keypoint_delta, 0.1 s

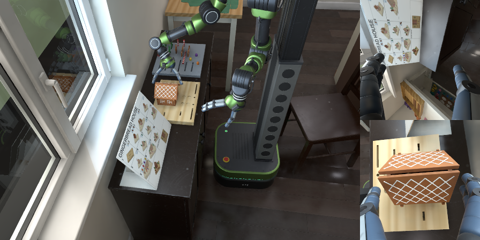R -140 1220 1339, -7 86 -51, -99 0 15, 126, tips 0 -85 140, 12 83 142, -12 82 142. L 112 1062 922, -68 73 -3, 73 67 -16, 126, tips 0 75 145, 12 -74 147, -12 -74 147. Base. Camera 2161, -4 76 65, 100 5 0

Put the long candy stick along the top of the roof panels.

R505488507490504498492495505t500503502i500498501m500498501 L500500500500500500500500500
